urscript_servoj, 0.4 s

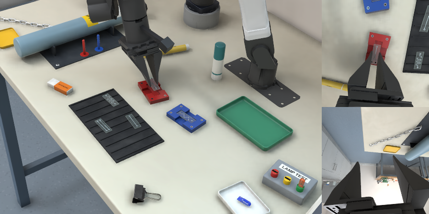R joints 1 -26 123 47 89 -17, 321 -303 147, 58 4 -81, -28 95 -16, 75. L joints 40 16 111 64 99 -62, 299 186 30, -6 24 -97, 97 -21 -11, 14. Camera 855 946 747, -47 -61 -64, -81 59 3
servoj([0.0235, -0.4604, 2.1547, 0.8290, 1.5488, -0.3053]) # right
rq_move(0) # right
servoj([0.6896, 0.2821, 1.9393, 1.1236, 1.7217, -1.0868]) # left
rq_move(206) # left

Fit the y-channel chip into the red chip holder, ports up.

servoj([0.6927, 0.2829, 1.9459, 1.1193, 1.7217, -1.0858]) # left
rq_move(213) # left
